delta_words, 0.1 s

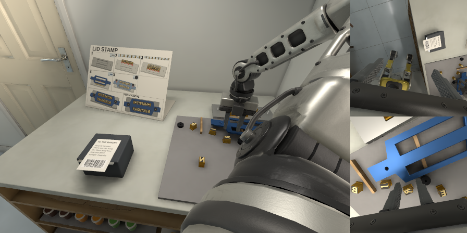R 207 359 444, 0 100 1, 95 0 -32, 33. L -271 3 155, 0 100 0, 58 0 82, 110. Base. Head -55 35. Camera 1279, 0 58 82, 100 0 0

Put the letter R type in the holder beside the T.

R left 15 down 5 near 19 tipnear 1 ccw 11 L right 0 B500500500
